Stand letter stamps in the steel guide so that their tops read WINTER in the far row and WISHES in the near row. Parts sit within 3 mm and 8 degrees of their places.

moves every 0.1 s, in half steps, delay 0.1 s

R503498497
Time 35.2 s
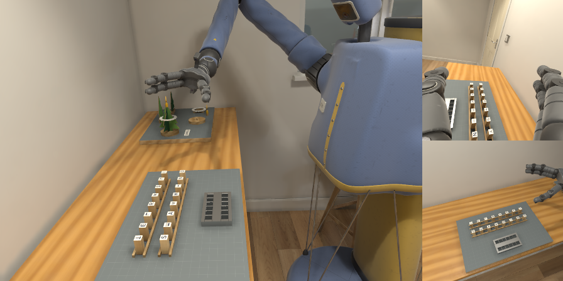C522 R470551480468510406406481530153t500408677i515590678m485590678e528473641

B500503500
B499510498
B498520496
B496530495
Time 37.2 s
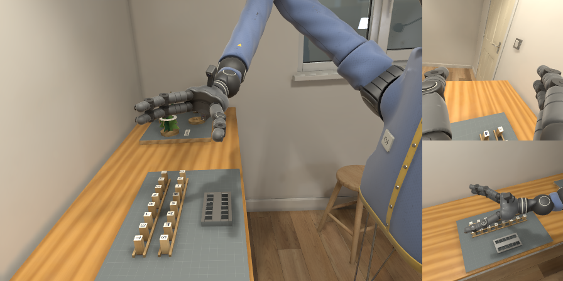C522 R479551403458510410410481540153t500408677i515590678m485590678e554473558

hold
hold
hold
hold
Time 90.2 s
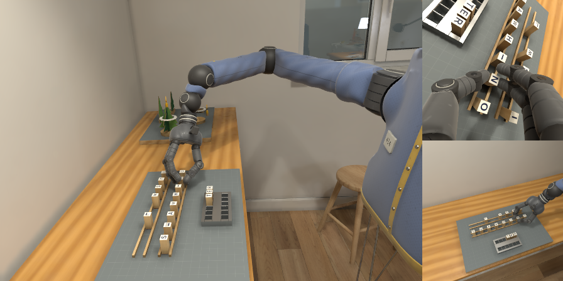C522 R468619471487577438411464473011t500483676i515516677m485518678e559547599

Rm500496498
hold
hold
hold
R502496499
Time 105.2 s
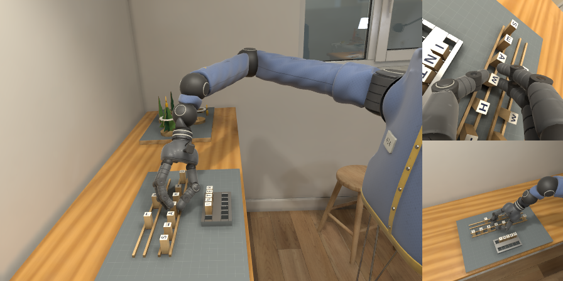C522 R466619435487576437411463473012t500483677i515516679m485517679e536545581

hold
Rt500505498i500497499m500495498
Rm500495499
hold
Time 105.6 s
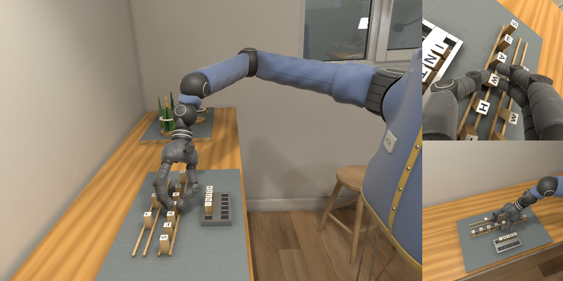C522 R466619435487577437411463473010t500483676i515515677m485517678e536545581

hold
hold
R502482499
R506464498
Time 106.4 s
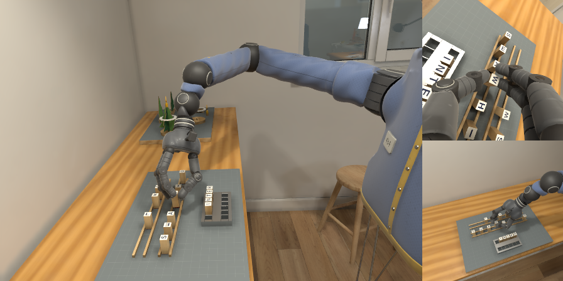C522 R472606433487576437411463473010t500484676i515514677m485517679e538538582

R593504462e506502505
R578524467500500500500e501510502
R548534479e499518503
R520534491
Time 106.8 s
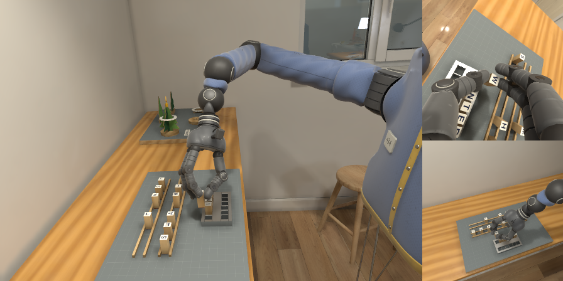C522 R490609426486577437411463474010t500484676i515514677m485517679e538539582

R505522496
R501508497
hold
R502498499t500503500m500494498
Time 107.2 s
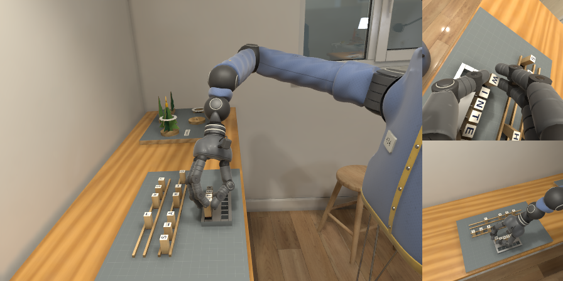C522 R491613426487576437411463474010t500484676i515514677m485517679e537541582

hold
hold
R502500499501498502500
R503504501501496504500
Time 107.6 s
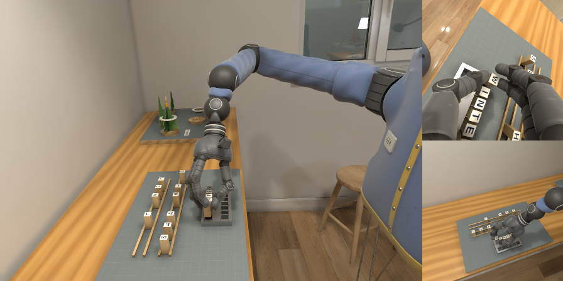C522 R491613426487576437411463473010t500483677i515514677m485517679e538542582

R503508501
R502510499
R502512499
R502514499
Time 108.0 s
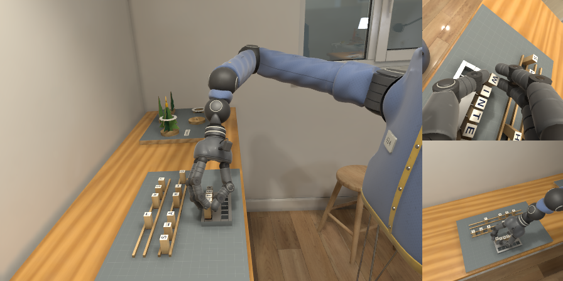C522 R491615427487576437412462472010t500483677i515514677m485517679e538543582

R503514497
R503510497
R501504497
hold
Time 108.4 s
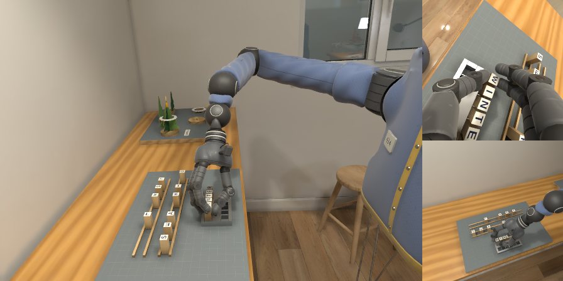C522 R491618427487576437412462472010t500483677i515514677m485517679e538545582

hold
Rt500502499m500496498
Rt500501500m500498500
R501500497t500499500i500501500m500501500
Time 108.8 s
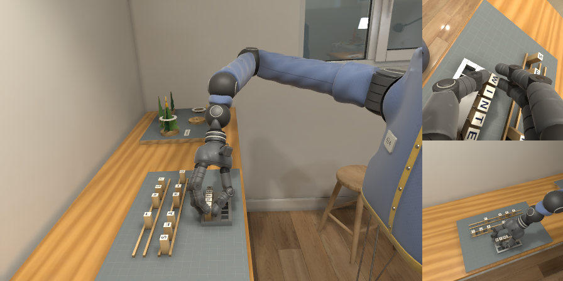C522 R491619427487576437412462472010t500483677i515514677m485517678e537545582

Rt500498500i500503500m500502500
R502498499t500496500i500504500m500504500
Rt500496500i500505500m500504500
Rt500496500i500503500m500503500
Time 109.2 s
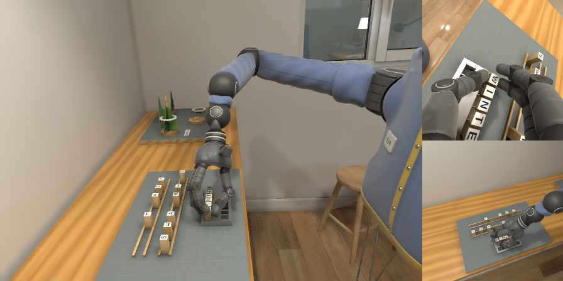C522 R491619427487576437412462472016t500480677i515516677m485520679e538545583

R501494497i500502501m500500499
R501480497t500499499i500502500
R498464492t500499500i500503501m500501500e502482499
R479446473t500499499m500501500e486466481
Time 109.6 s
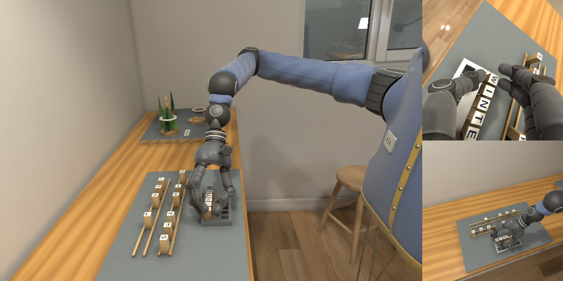C522 R491616427487576437412462472021t500477677i515519677m485521678e538543582

R457440451500500500500
R435458428499502498500
R420480414497502497500i500501500e431490423
R420500412
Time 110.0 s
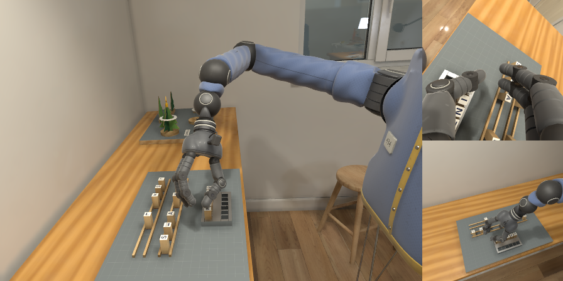C522 R480607415487576437411463472023t500476676i515521678m485522678e526537568

R426512421
R449522445498502501500
R474524471
R493518490
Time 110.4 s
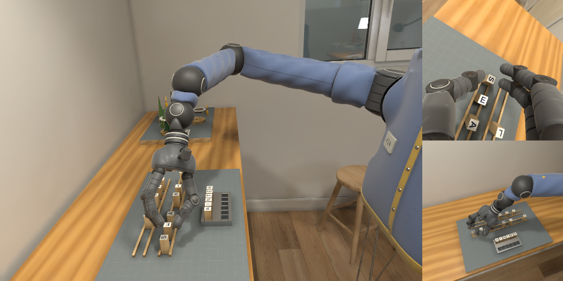C522 R466610400489576436411464473023t500476676i515522678m485522678e516540556

R499508496
R501502497
hold
hold
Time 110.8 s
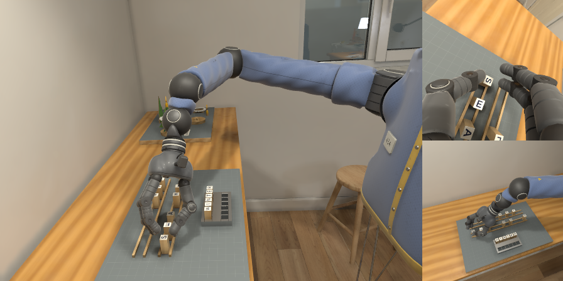C522 R465612399488575436411463474023t500476676i515522678m485522678e516541555

hold
R502508499
R502518499502500499500
R502522499e498510501
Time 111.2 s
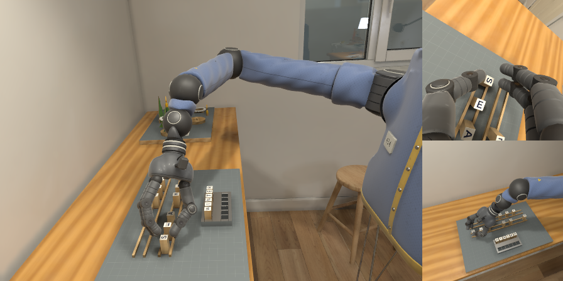C522 R465614400488576436411463473023t500476676i515522678m485522678e515542555

R501522497t500503500i500497500m500497500e499510503
R502518499t500502499i500498499m500498499
R502512499t500502500i500497500m500498500
Rt500501500m500498500
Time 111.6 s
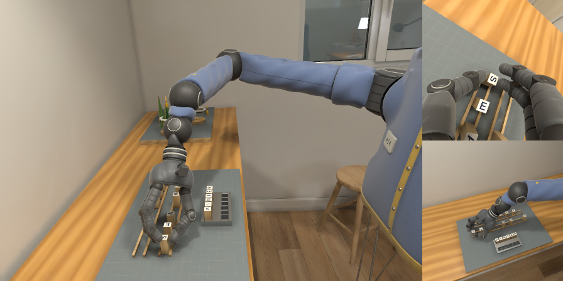C522 R465618400488576436411463473019t500478676i515520678m485520678e515543555

Rt500502500i500498500m500498500
Rt500504500i500495500m500495500
hold
Rt500503500i500496500m500496500
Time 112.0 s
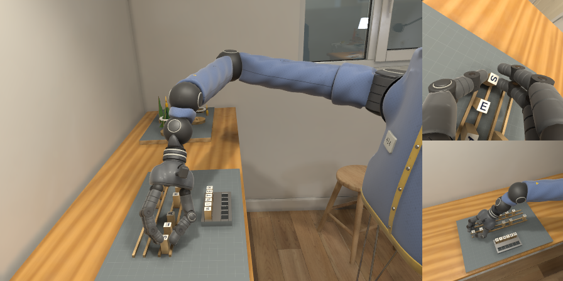C522 R465619400488576436411463473013t500481676i515516678m485517678e515543555

Rt500501500i500500499m500499500
Rt500502499i500500499m500498499
hold
Rt500503499i500498500m500496499
hold
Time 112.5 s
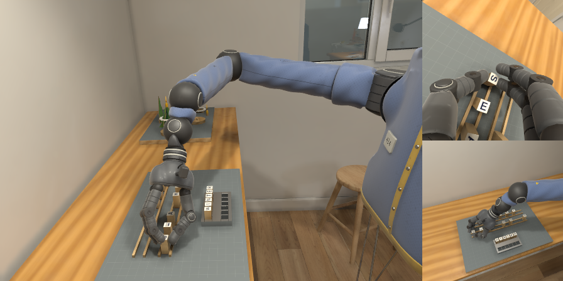C522 R465619400488576436411464473012t500482676i515515677m485517678e515543555

hold
R501478497
R505456503
R522434524e526468529
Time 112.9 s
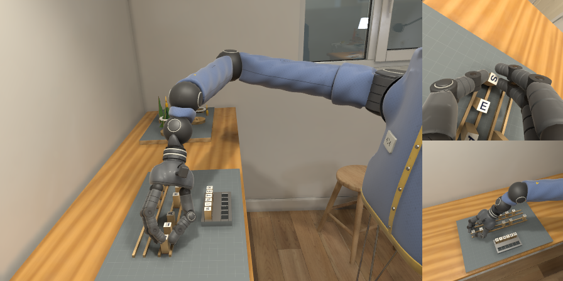C522 R465616400488576436411464473010t500482676i515513677m485516678e516541556

R541422550e547462554
R560436577e568472581
R571462597500500500500e583490597
R578482605
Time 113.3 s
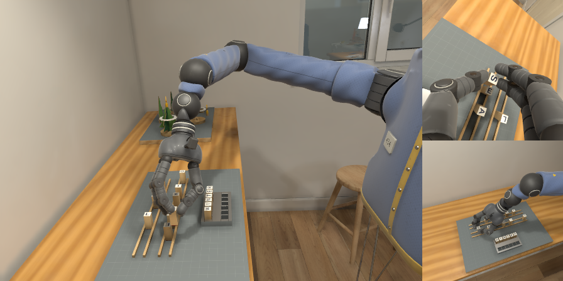C522 R475602413487576436411463474010t500482676i515513677m485516678e529535572

R580492607
R580504607e609520600
R578512607500498500500e618522593
R574526600
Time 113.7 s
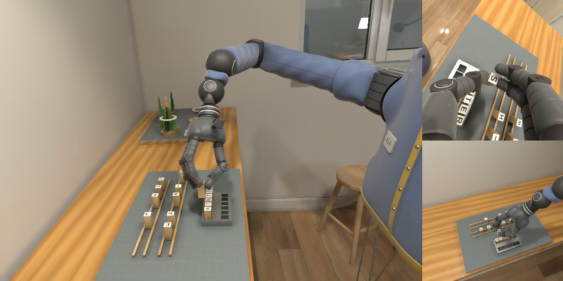C522 R491602437487575436411462474010t500482676i515513677m485516678e552539593

R566540588
R543546556
R521542525
R506528505502500499500
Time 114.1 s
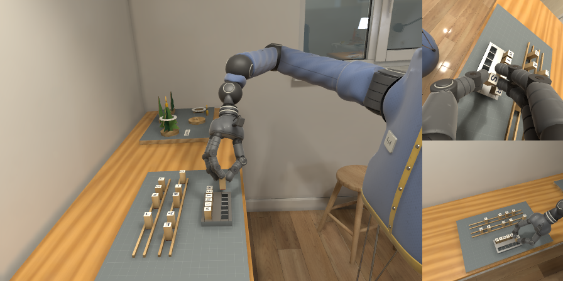C522 R503610453487575435411462474010t500482676i515513677m485516678e567546603

R502514499
hold
hold
hold
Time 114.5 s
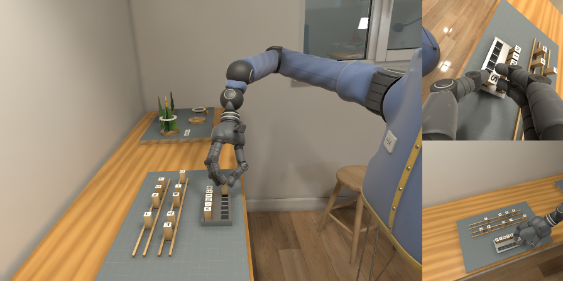C522 R503613454487575435411462474010t500482676i515513677m485516678e567547604

hold
R501500497503498501500
R501504497503496501500
R499506498
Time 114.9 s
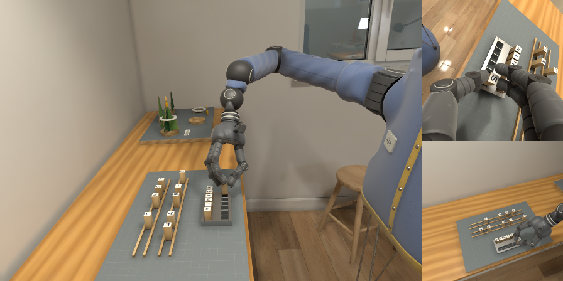C522 R503613454487576436412462472010t500482676i515513677m485516678e566547603

R499510498
R501512497
R503514497
R502514499e508502504
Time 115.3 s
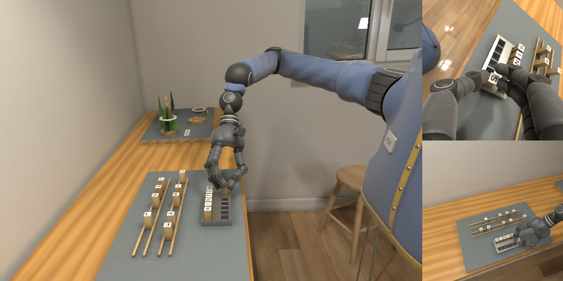C522 R503616454488576436412462472010t500482676i515513677m485516678e566548603

R502510499e508500504
R501502497e506504505
hold
hold
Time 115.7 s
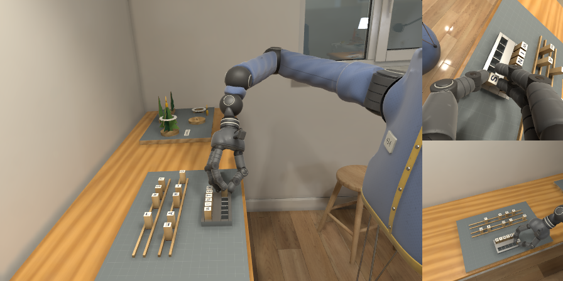C522 R503618454487576436412462472010t500482676i515513677m485516678e566548603

Rt500502500
R504498499t500501500m500499500
Rt500499500i500501500m500501500
Rt500498500i500503500m500502500
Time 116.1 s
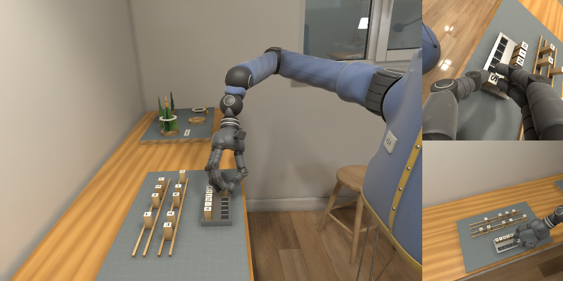C522 R503618454487576436412462472011t500482677i515513677m485517679e566548603

R501498497t500496500i500504500m500503500
hold
Rt500499500i500504501m500503500
hold
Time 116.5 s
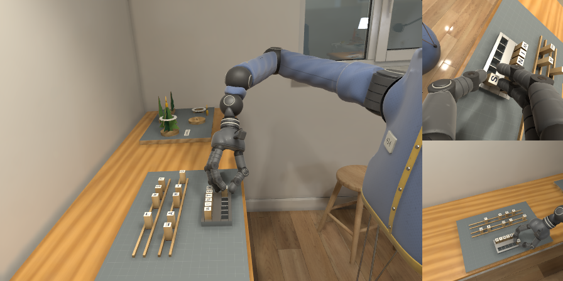C522 R503618454487576436412462472018t500478677i515517677m485520679e566548603

R501488497500498500500m500501500
R501468496502496499500
R491456486506488500500i500501500
R473456467513470500500m500499499
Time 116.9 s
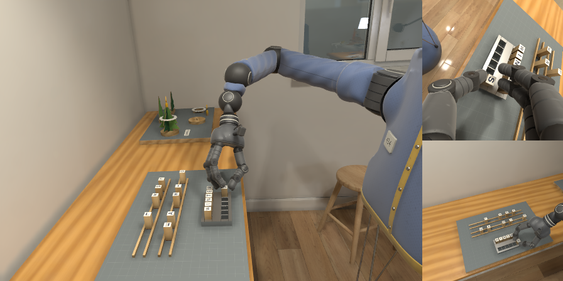C522 R502613453490577437413462468019t500479677i515519678m485521679e564545601

R460458452516456499500i500501500
R454466447519450500500
R456478447520450502500
R458486448520450504500
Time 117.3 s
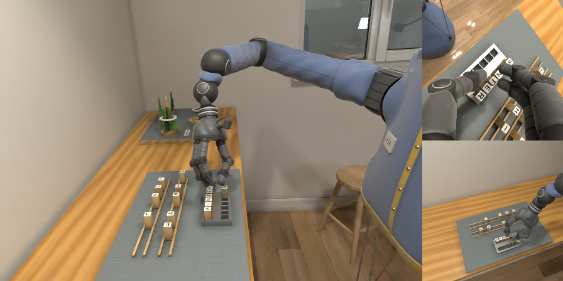C522 R493607443511584447431468435019t500479677i515520678m485520678e540533582

R458490448519450507500
R458494446519450508500
R458496446518448511500
R457498444517446514500
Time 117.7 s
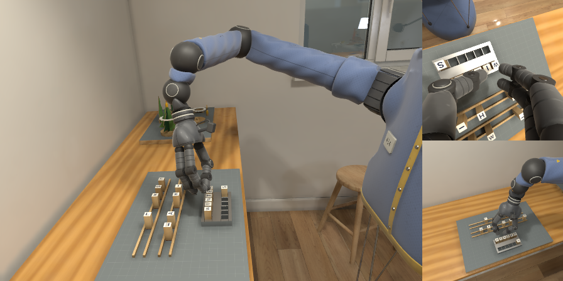C522 R484606432523591466463475410019t500479676i515520678m485520678e522519555

R455500443517446515500e443432361
R452502442516444518500e454428355
R448506437516438522500e463434352
R445512433512434525500e472444354
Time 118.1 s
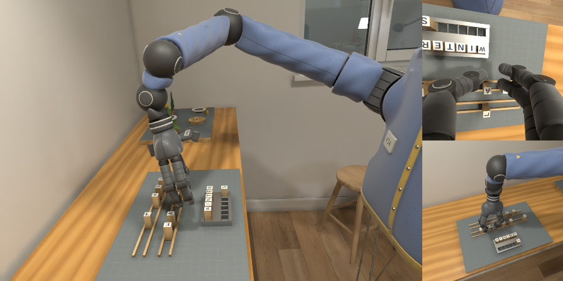C522 R473607420522597486508484402019t500479677i515520678m485520678e512504524

R458520448509446520500e487454387
R473522469505466515500e495472432
R488514487503484510500
R497506499501496504500
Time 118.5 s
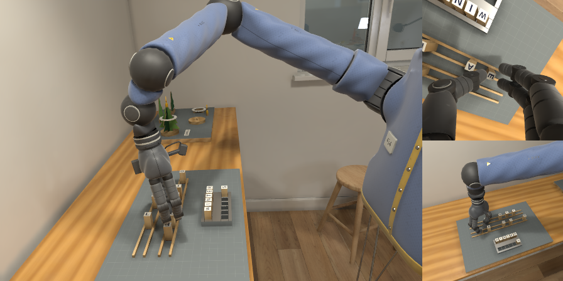C522 R466611412515599496537491408019t500479677i515520678m485520678e510497507

R501500497
hold
hold
hold
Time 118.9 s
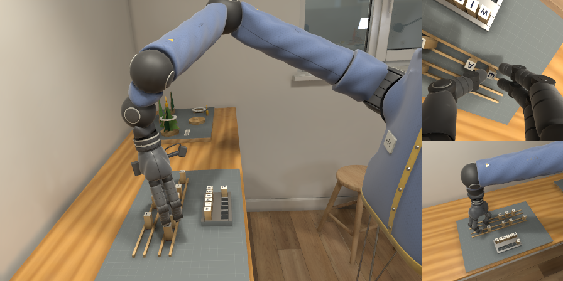C522 R466611412514599496537491408019t500479676i515520678m485520678e510497507

R502510499
R502522499498498501500
R502526499
R502522499
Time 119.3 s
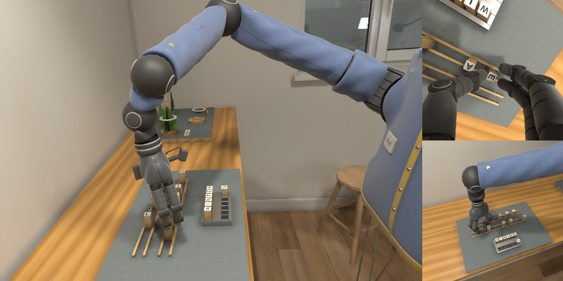C522 R466616412514599495538490408019t500479677i515520678m485520678e509500508

R502516499
R502512499
hold
hold
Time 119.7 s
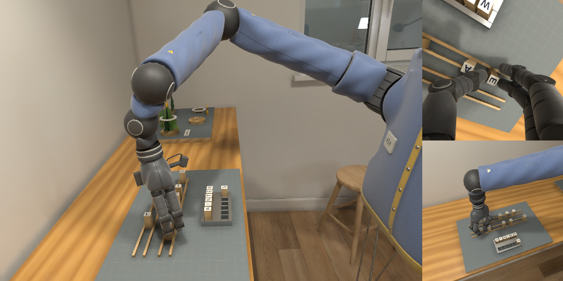C522 R466619413514599495538490408019t500479676i515520678m485520678e508502508

Rt500504500i500496500m500497500
Rt500505500i500495500m500496500
Rt500505500m500496500
R501498497t500501500i500496500m500499500
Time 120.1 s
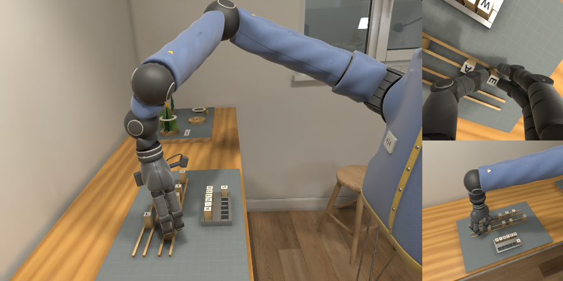C522 R466619413514599495538490408012t500482677i515516678m485518678e508502508

Rt500502499i500499499m500498499
hold
Rt500504499i500499499m500496499
hold
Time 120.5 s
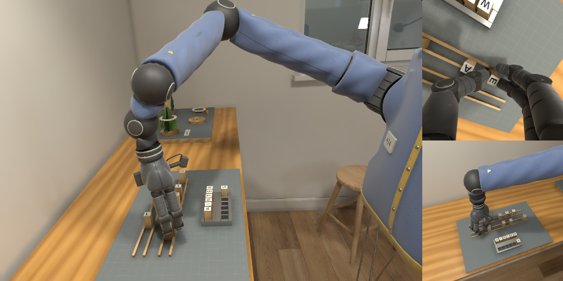C522 R466619412514599495538490408011t500483676i515514677m485518678e508502508

hold
R501476497
R507454502500506500500
R527440519500526500500e521478540
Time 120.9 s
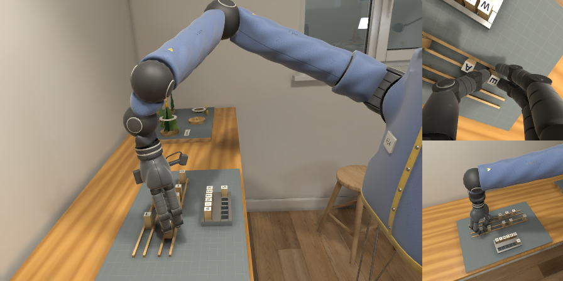C522 R466614413514599495537490407010t500484677i515514677m485518678e509500509

R548440537500550500500e530486574
R560456550500568500500e532506599
R566478557499578498500e530524608
R569490558499580498500e532530607
